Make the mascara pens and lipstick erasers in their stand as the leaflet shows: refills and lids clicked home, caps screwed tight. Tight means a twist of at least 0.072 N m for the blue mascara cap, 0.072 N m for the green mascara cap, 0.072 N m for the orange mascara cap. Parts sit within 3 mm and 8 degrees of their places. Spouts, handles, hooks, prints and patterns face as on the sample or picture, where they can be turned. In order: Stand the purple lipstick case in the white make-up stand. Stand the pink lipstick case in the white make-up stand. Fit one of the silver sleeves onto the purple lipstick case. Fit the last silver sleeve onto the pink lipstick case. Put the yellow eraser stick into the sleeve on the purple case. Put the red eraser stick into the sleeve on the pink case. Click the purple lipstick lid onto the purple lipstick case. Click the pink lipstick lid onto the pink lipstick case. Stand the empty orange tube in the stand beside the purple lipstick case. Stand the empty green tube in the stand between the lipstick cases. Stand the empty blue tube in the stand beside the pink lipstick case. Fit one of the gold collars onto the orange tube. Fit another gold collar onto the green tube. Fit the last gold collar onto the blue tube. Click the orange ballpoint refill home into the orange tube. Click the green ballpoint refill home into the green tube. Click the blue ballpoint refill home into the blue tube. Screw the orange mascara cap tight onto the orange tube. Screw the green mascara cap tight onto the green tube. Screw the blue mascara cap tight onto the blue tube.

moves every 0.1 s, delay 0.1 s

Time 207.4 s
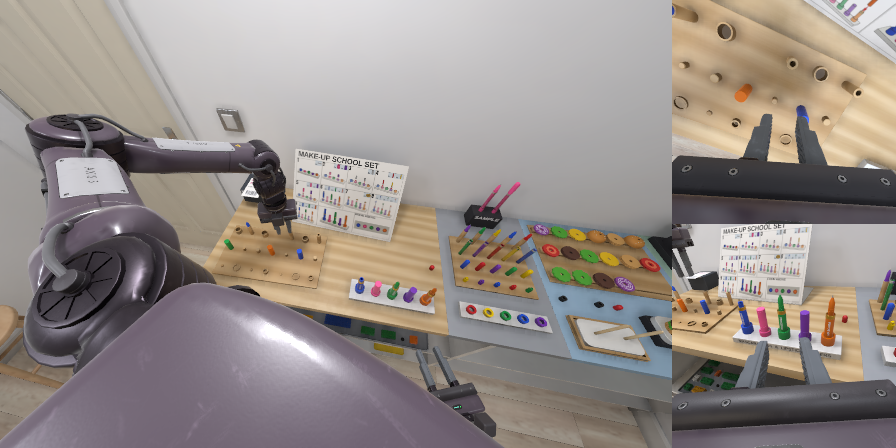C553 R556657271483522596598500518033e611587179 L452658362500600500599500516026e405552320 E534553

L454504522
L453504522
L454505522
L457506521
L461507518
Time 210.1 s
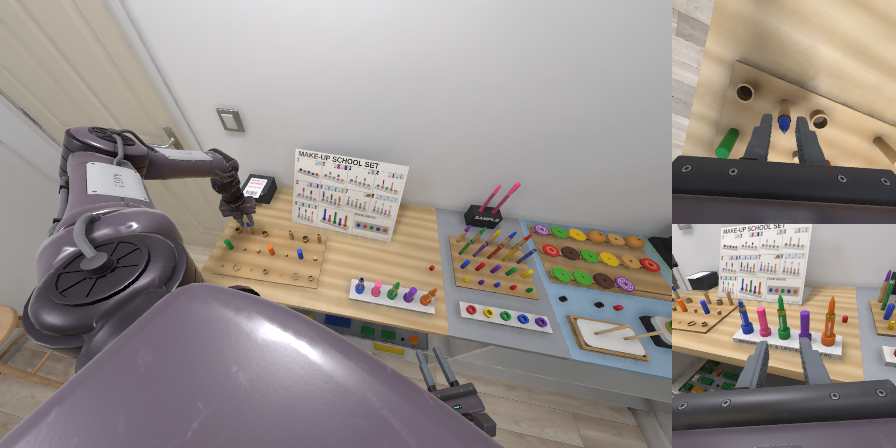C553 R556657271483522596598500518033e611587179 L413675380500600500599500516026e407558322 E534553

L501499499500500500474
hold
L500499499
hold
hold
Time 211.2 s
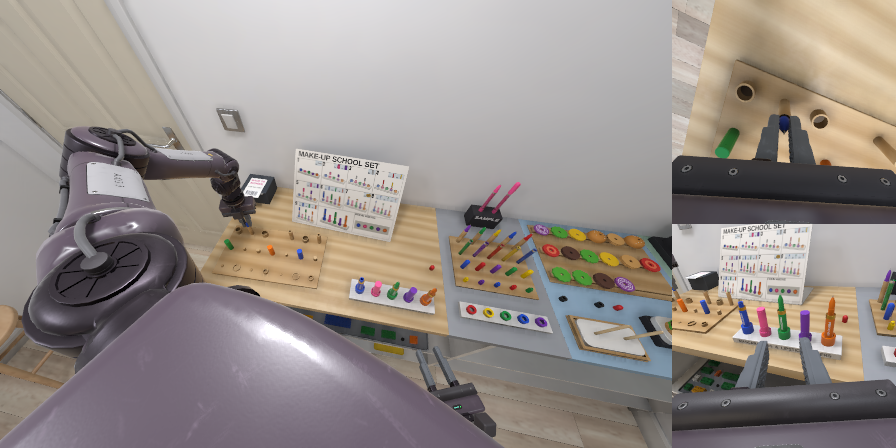C553 R556657271483522596598500518033e611587179 L413675380500600500599500516010e407558322 E534553

L500474498
L500470499
L502471498
L508476494500500500500
L516481490
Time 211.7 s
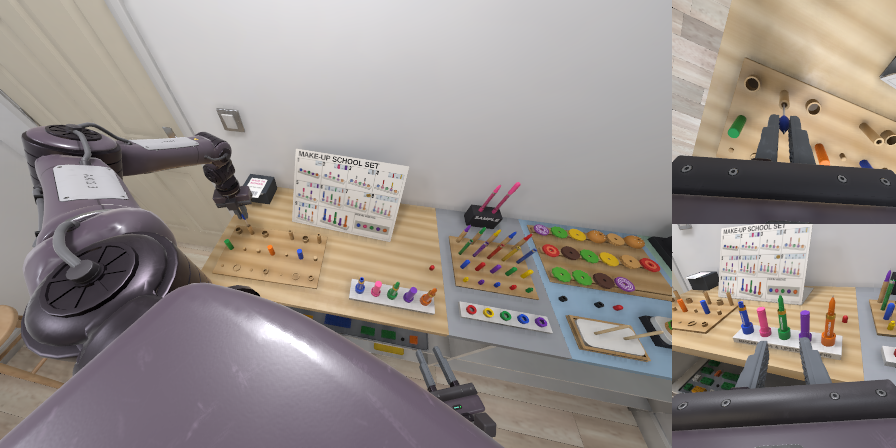C553 R556657271483522596598500518033e611587179 L413662380500600500599500516010e402554317 E534553

L527484483
L537487478
L543489475
L545490473
L545492473
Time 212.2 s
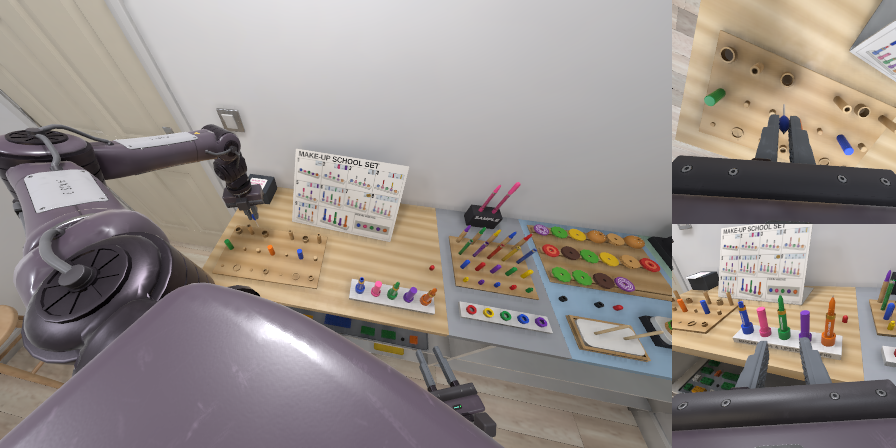C553 R556657271483522596598500518033e611587179 L429654372500600500599500516010e398553313 E534553

L545493473
L545493473
L545493474
L545493473e516497517
L545493473e519496519
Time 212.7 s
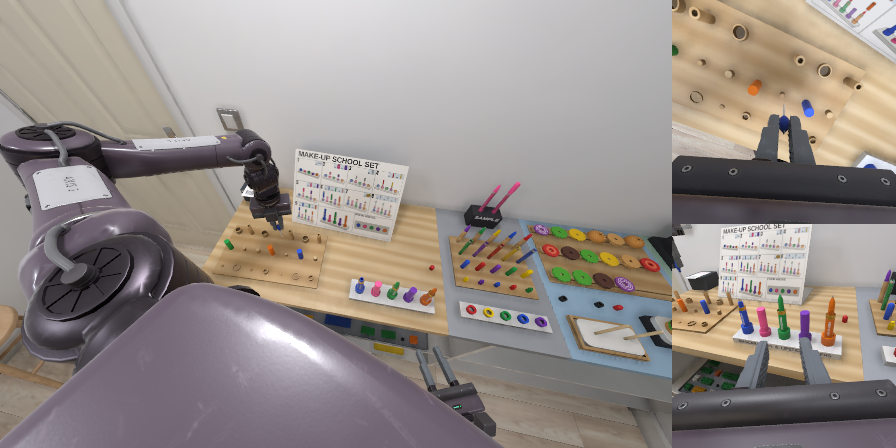C553 R556657272483522596598500518033e611587179 L454650358500600500599500516010e400553316 E534553

L545494474e523497521
L545495473
L545495473
L545495473
L545495474
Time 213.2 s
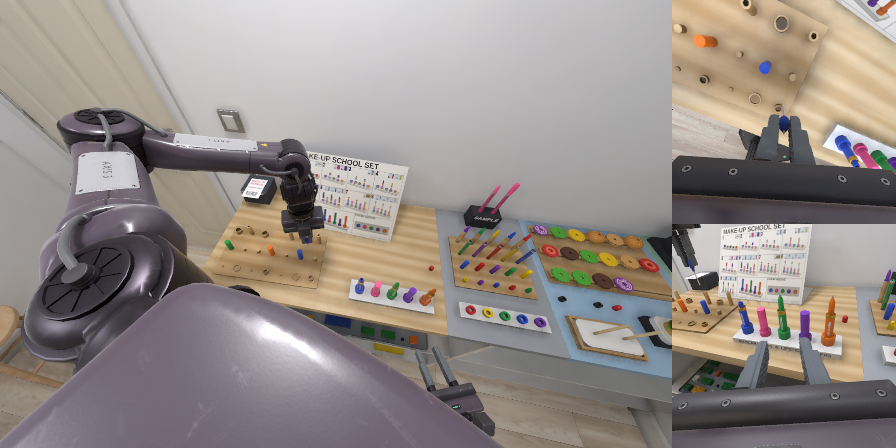C553 R555658271483522596598500518033e611588179 L479648344500600501599500516010e413552327 E534553

L545495474e543498522
L544496473
L544497474
L541499475499500500500e548496513
L536500478e546493509
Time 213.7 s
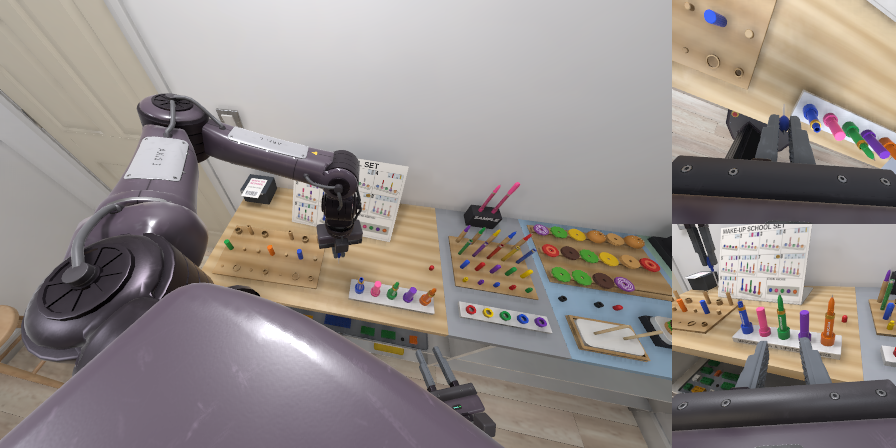C553 R555658271483522596598500518033e611587179 L504645330500600501599500516010e435552338 E534553

L529502483e538498506
L522505486e529504503
L512506492e518504501
L505505496
hold
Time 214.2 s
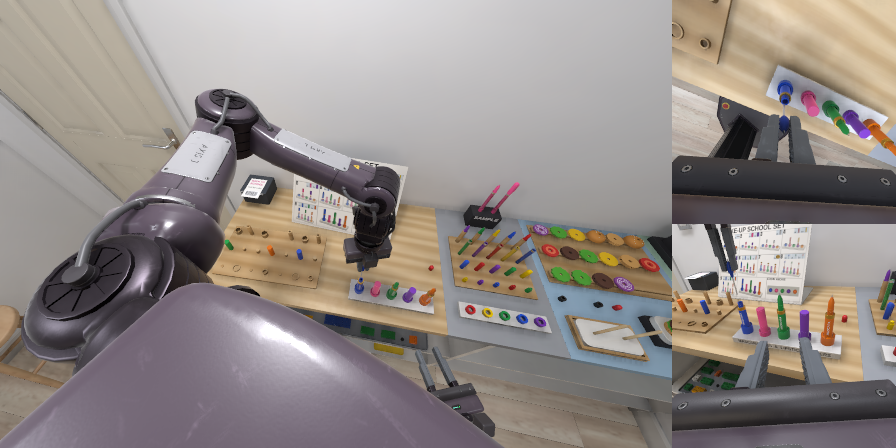C553 R555658271483522596598500518033e610588179 L519648322500600500599500516010e453552340 E534553

L499501499
hold
hold
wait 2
L498500500
L497500501
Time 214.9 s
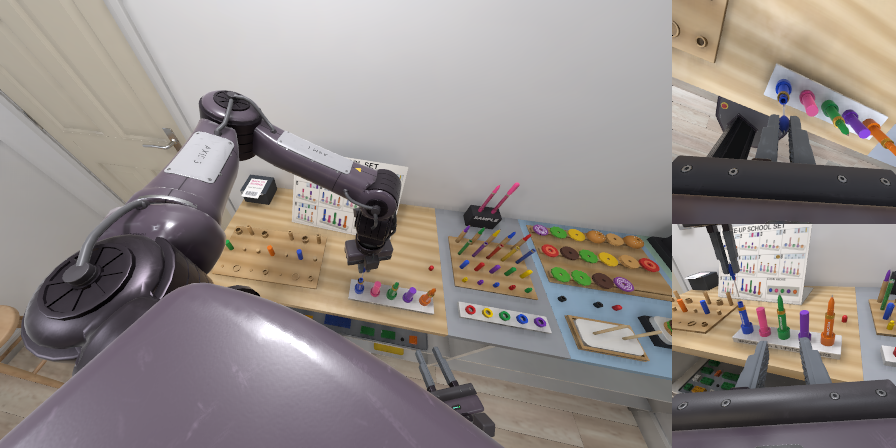C553 R555658271483522596598500518033e610588179 L520649322500600500599500516010e454552340 E534553

hold
hold
hold
L500503499
L500507499
L499509499
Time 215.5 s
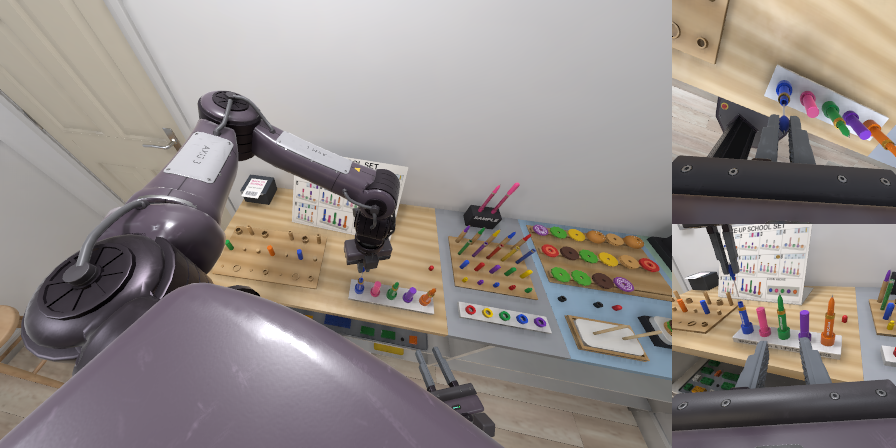C553 R555658271483522596598500518033e610588179 L519649322500600500599500516010e454553340 E534553

L499509499
L499512499
L499517499
L499520499
L499521500
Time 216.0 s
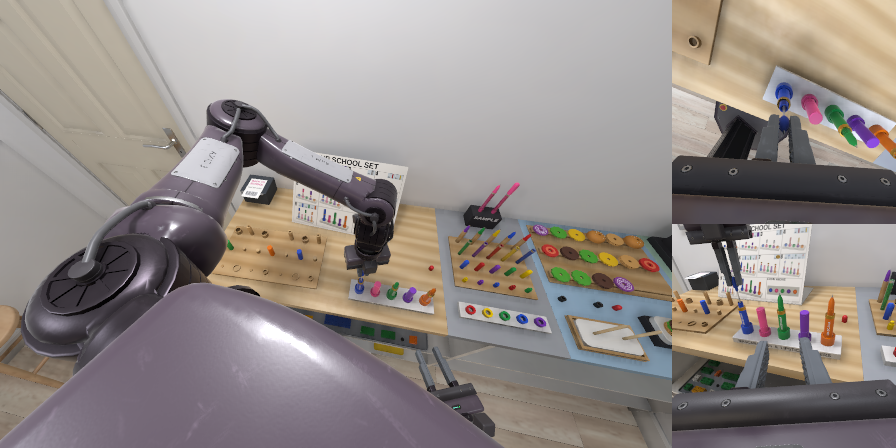C553 R555658271483522596598500518033e610588179 L519656322500600500599500516010e455556340 E534553

L499517500
L499512499
L499509499
L499508500
L498511499
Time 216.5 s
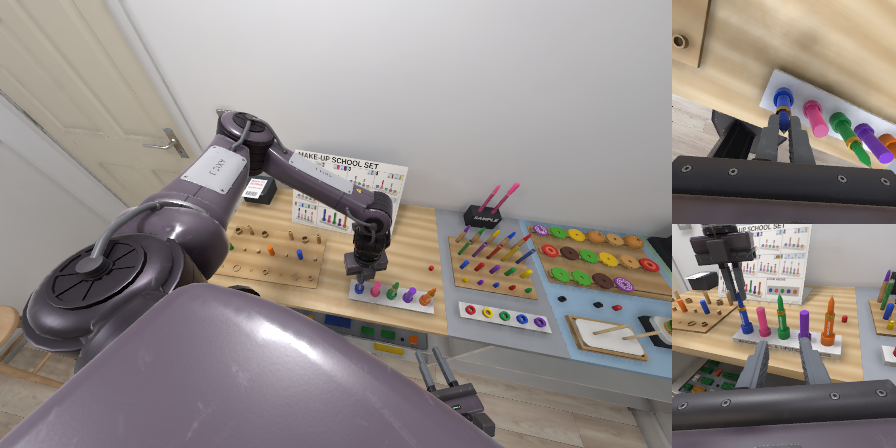C553 R555658271483522596598500518033e610588179 L520664322500600500599500516010e457561340 E534553

L497513499
L497513500
L497511500
L497506500
L497501499
